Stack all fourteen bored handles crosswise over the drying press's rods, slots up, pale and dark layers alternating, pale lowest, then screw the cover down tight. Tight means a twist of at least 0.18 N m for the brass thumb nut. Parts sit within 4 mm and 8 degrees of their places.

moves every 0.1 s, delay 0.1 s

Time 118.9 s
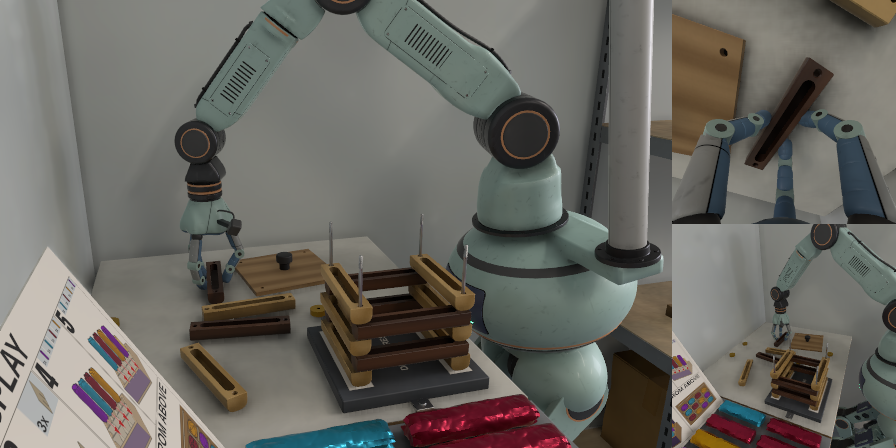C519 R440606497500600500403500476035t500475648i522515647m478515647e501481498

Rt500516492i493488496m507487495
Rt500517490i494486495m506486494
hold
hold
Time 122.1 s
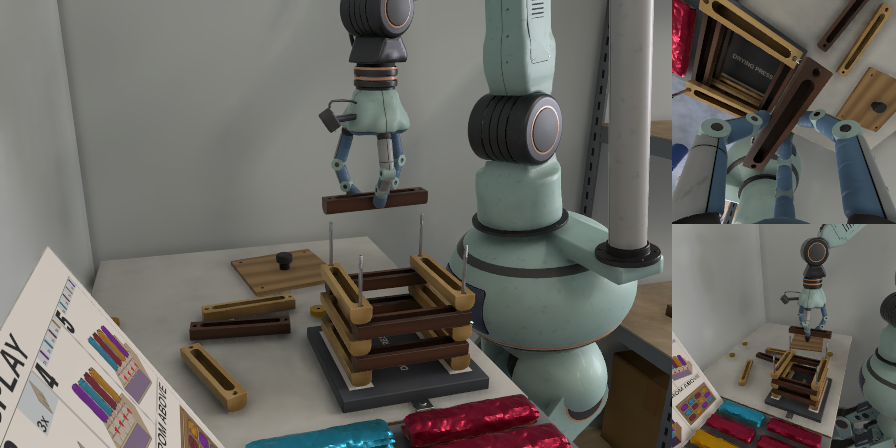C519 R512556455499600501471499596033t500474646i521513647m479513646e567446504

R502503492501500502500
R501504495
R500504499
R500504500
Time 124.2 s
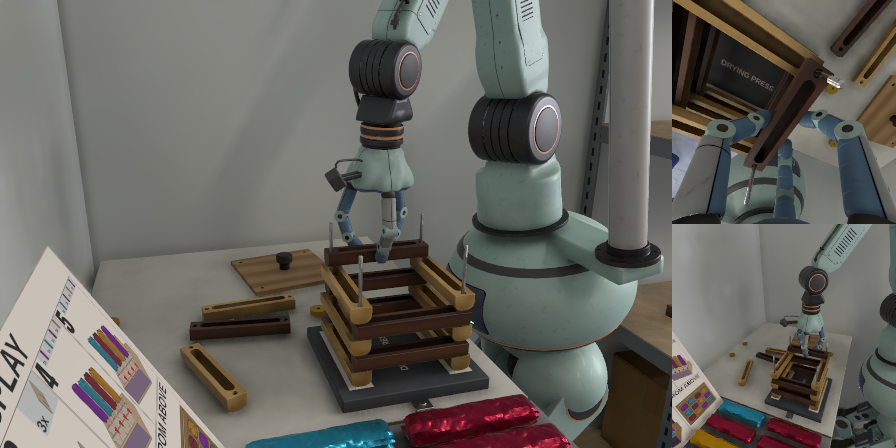C519 R513575452496600502471497596036t500475649i522515647m478515648e556448494

R499498500t500495498i504501499m496501498
R499486500t500491500i511504500m491504500
R497472500t500493500i508503500
R488463501500501500500t500496500m495502501
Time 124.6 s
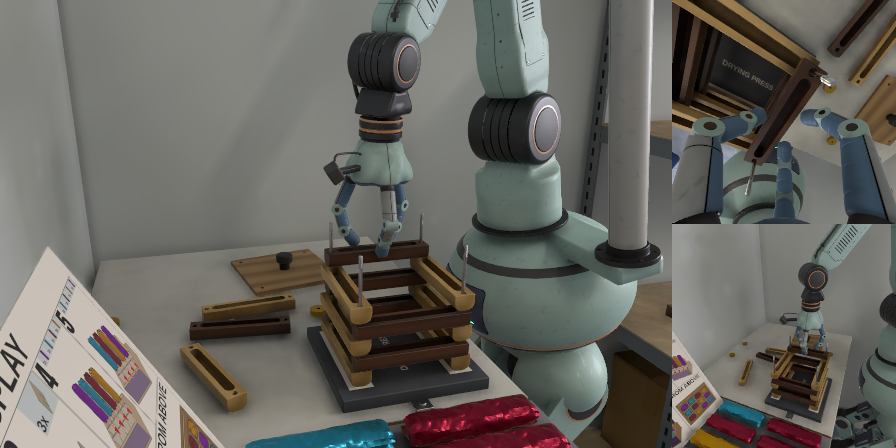C519 R513571452496600502471497596048t500467646i527516647m473516646e557448495

R474461501500502500500
R460470501500503499500m499500500
R450483502500503499500
R444492503500503499500
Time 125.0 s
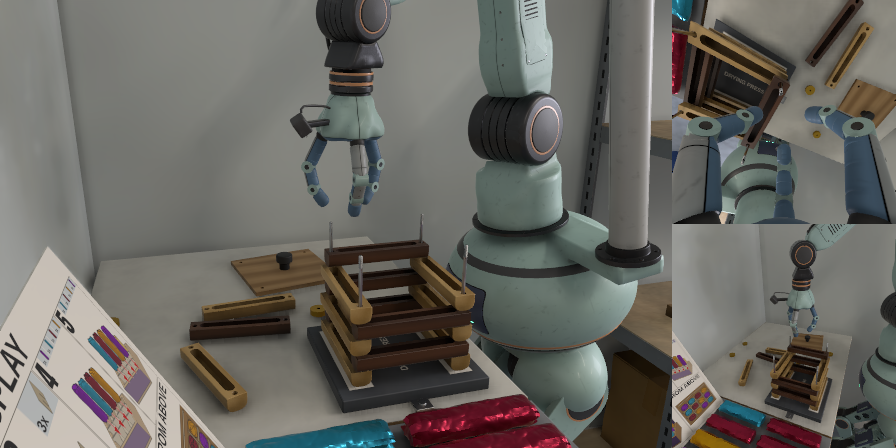C519 R500556452497600502475498597054t500464646i530518647m470518647e560447498

R444498503500502500500
R444504503499502500500
R447512503499502500500
R454526503500502500500
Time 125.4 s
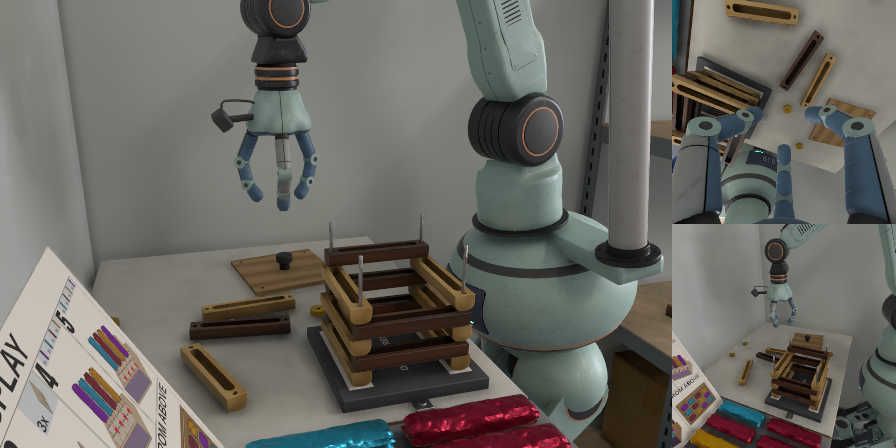C519 R476556453499600501478499598055t500464646i531518647m469518646e546451490

R465539502500503500500
R480549501
R492554501500502501500
R499555500499502501500
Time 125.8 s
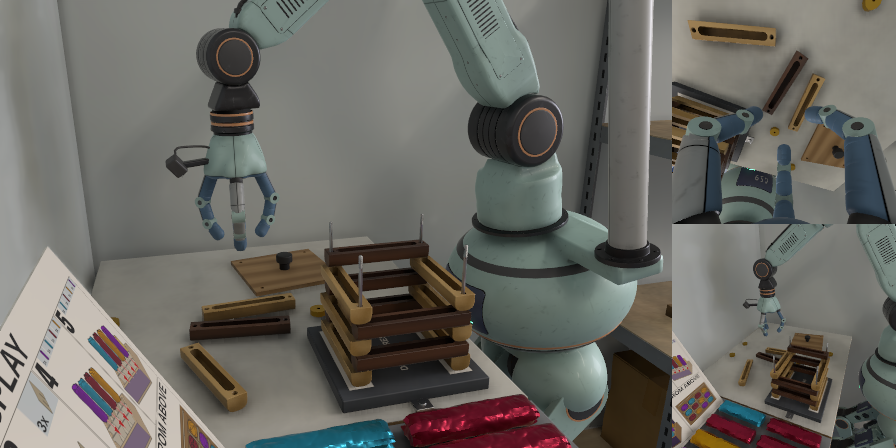C519 R463574454500600501481499598055t500464646i531518647m469518646e529460484

R501552499499502500500
R501541500500502500500
R501528500
R501514500
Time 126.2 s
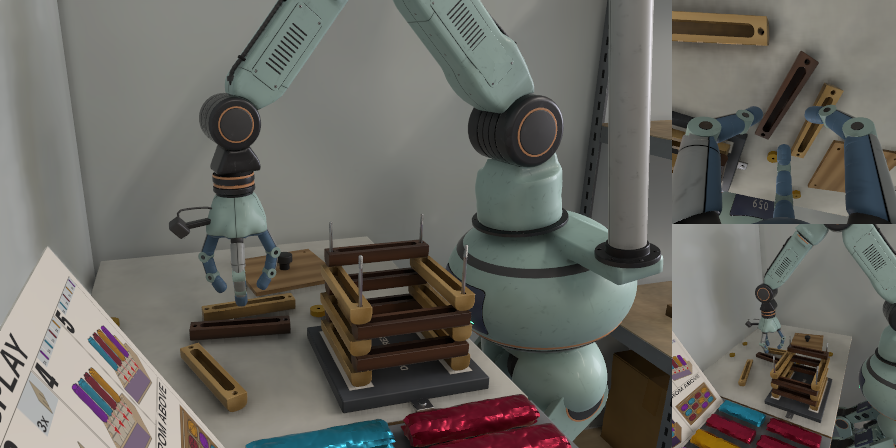C519 R463592454501600501484500599055t500464646i531518647m469518646e518468480

hold
hold
hold
R497505500
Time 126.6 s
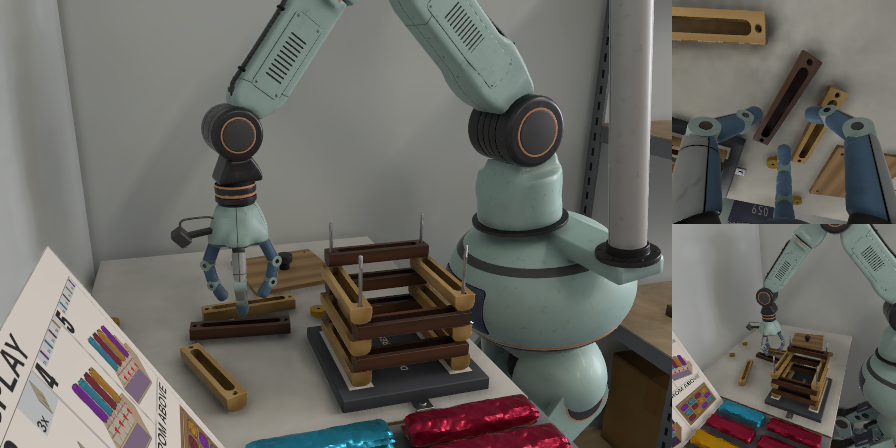C519 R463596454500600500484500599055t500464646i531518647m469518646e517470479

R495511500
R496515500
R498515500
R500515500
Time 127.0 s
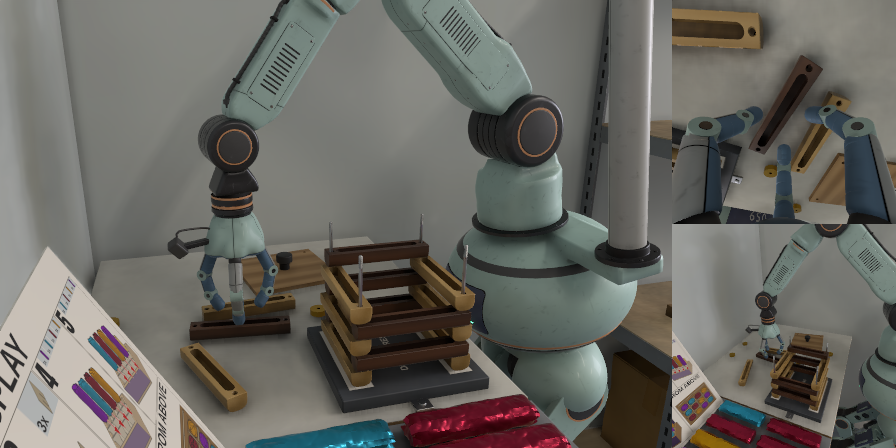C519 R461600454500600500484500599055t500464646i531518647m469518646e514473478

R500514500
R500511500
R500507501500499500500
hold
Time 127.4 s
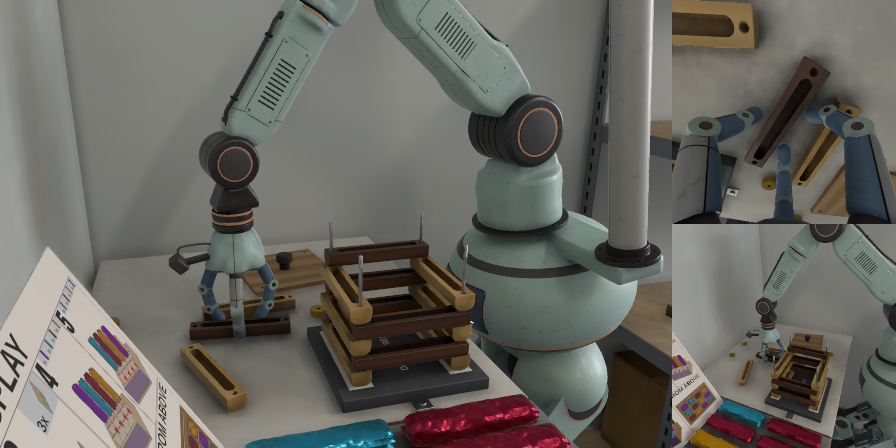C519 R461606454500600501484500599055t500464646i531518647m469518646e511476477

hold
hold
Rt500513500i491495500m509495500
hold
Ri492495500m508495500
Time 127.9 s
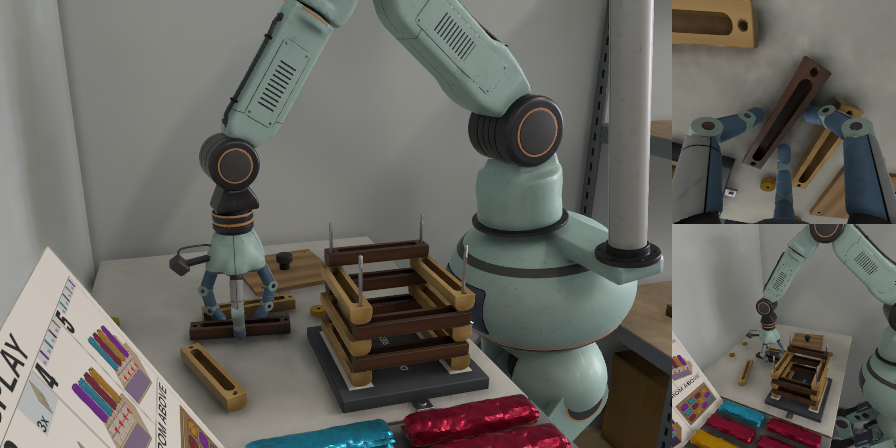C519 R461606454500600500483500599052t500466646i530517647m470517646e511476477

Rt500507500i495497500m505497500
Rt500509499i494495499m506495500
Rt500512498i493493498m508493499
Rt500514497i492491497m508490498
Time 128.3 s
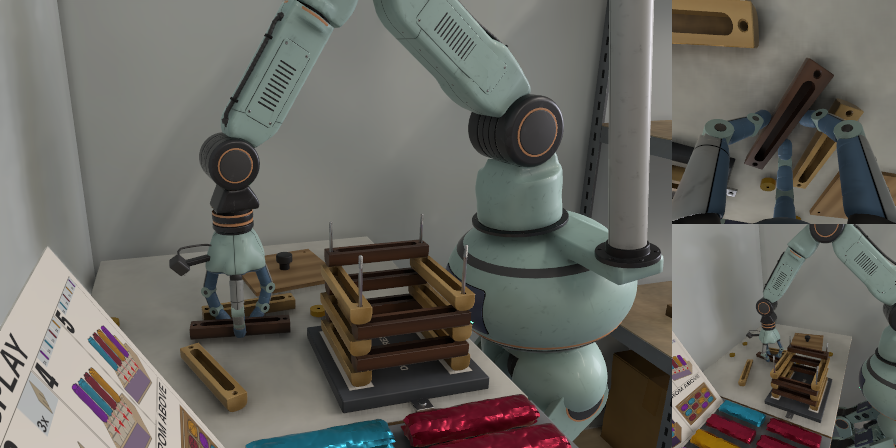C519 R461606454500600500483500599036t500475648i522515648m478515648e511476477

Rt500516494i493489495m507489496
Rt500517492i494487495m506487495
Rt500517490i496486494m502487495
hold
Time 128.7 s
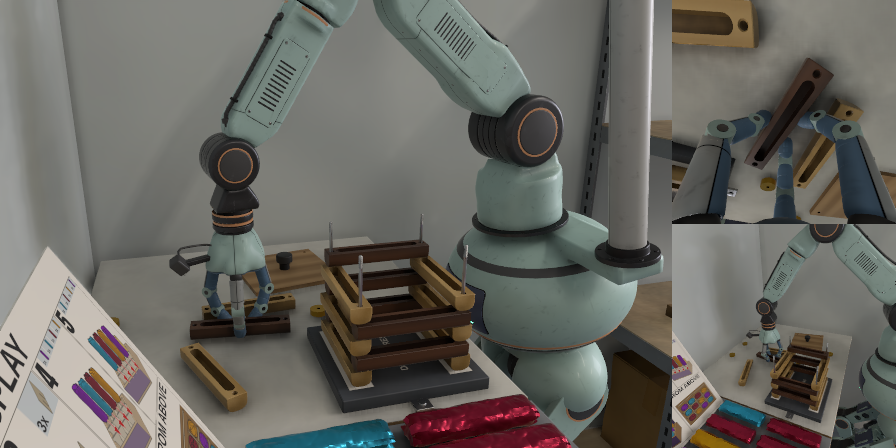C519 R461606454500600500483500599033t500475649i520514647m480514648e511476477

hold
R500487500
R500473500
R501460500
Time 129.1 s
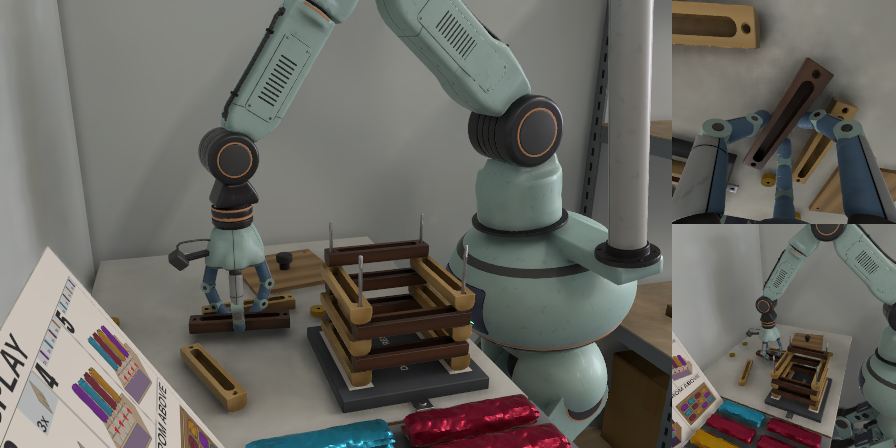C519 R461604454500600500483500599033t500474647i520512645m480512646e512475477

R500451499
R500447499
R500448500
R500447499
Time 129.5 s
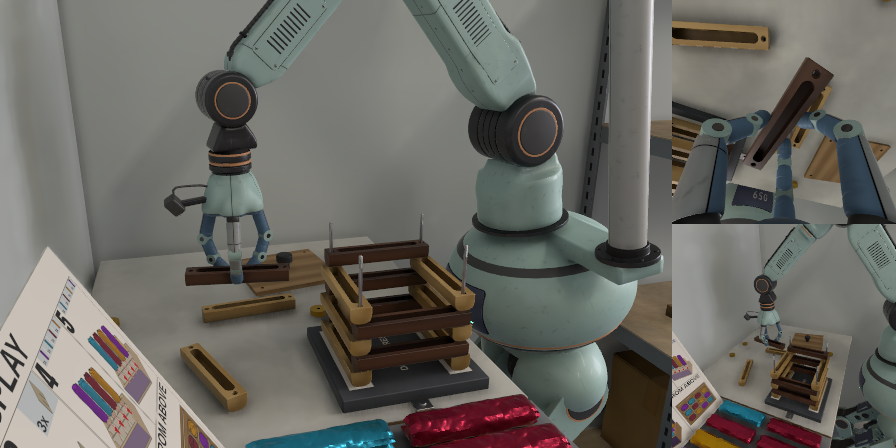C519 R461581454500600500483500599033t500474647i520512645m480512646e522465481

R503448497500499500500
R512452493500498500500
R523458488500498499500
R533469482500498499500
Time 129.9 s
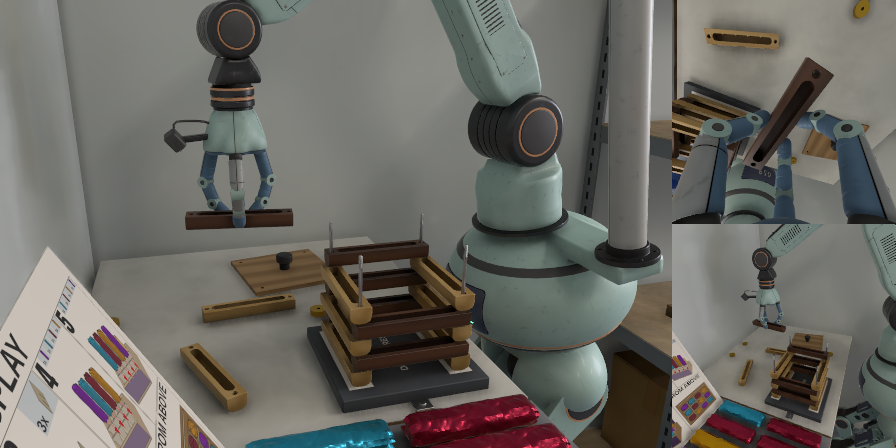C519 R465560452499600500481500598033t500474647i520512645m480512646e533458486

R541482478500498499500
R545492476500498500500
R546498475500497500500
R546502475
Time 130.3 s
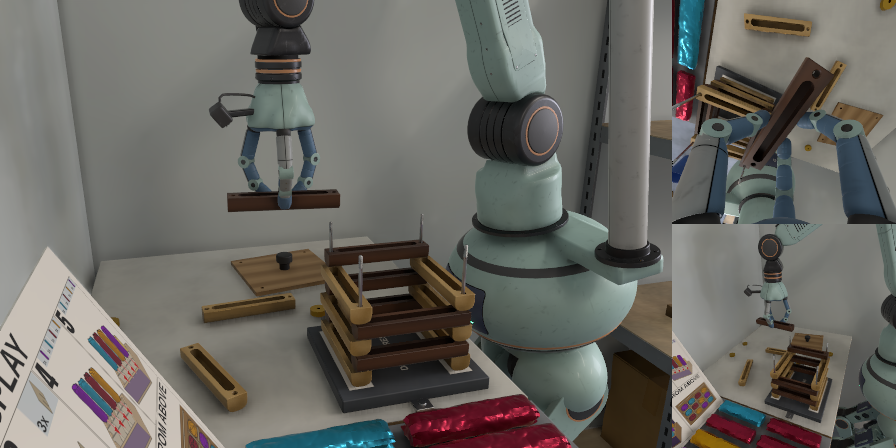C519 R483552443499600500478499598033t500474647i520512645m480512646e545452488

R546504475500498499500
R546504476500498499500
R547504476500498499500
R546503476499497499500
